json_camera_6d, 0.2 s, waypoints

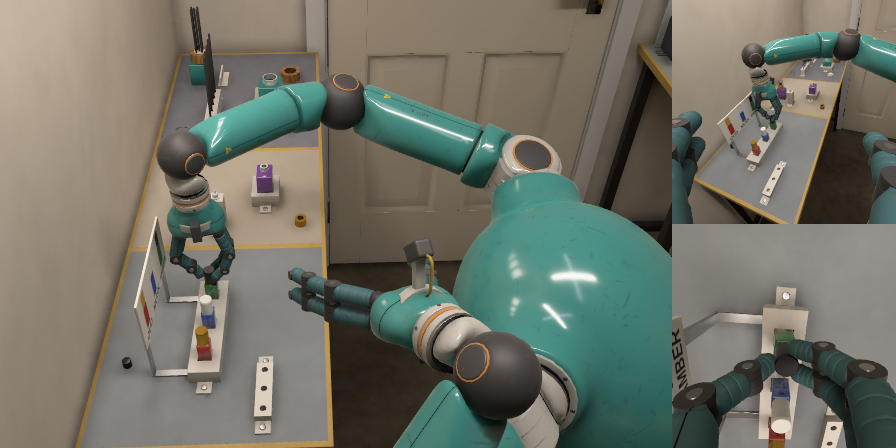R -216 76 1201, 4 76 65, 98 -14 10, 9, tips 0 -14 145, 12 11 146, -12 13 146. L 28 56 792, -45 -30 84, 89 -15 43, 126, tips 0 75 145, 12 -74 147, -12 -74 147. Base. Camera 937, 0 -75 -66
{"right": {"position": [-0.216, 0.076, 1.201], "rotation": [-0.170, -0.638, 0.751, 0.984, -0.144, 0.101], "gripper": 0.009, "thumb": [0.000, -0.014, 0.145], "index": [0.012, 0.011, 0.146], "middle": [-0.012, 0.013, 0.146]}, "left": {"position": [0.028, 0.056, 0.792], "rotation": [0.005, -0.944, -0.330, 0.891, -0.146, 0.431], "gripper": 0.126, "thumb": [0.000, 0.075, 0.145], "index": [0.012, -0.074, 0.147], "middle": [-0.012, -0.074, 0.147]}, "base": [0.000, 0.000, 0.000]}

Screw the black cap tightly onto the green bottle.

{"right": {"position": [-0.216, 0.076, 1.203], "rotation": [0.271, -0.623, 0.734, 0.962, 0.146, -0.231], "gripper": 0.000, "thumb": [0.000, -0.003, 0.139], "index": [0.012, 0.003, 0.143], "middle": [-0.012, 0.004, 0.143]}, "left": {"position": [0.028, 0.057, 0.792], "rotation": [0.005, -0.944, -0.330, 0.891, -0.146, 0.431], "gripper": 0.126, "thumb": [0.000, 0.075, 0.145], "index": [0.012, -0.074, 0.147], "middle": [-0.012, -0.074, 0.147]}, "base": [0.000, 0.000, 0.000]}
